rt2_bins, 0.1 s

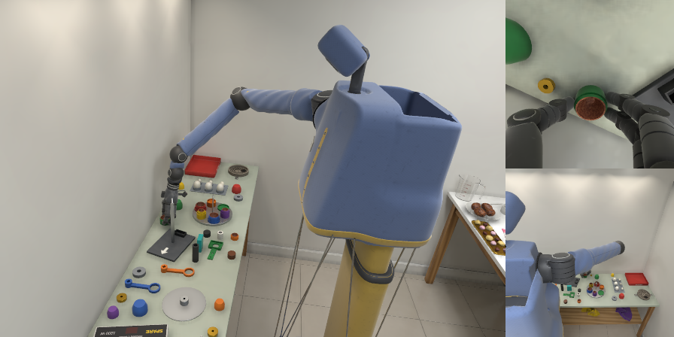R 787 -427 812, 20 10 -98, -40 92 1, 51, tips 0 -38 177, 15 36 178, -15 36 179. Base. Camera 407 1218 1979, -3 -89 -46, -100 -1 8

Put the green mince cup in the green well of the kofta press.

0 128 128 128 128 128 128 197 128 130 128 128 126 128 128 126 128 128 128 128
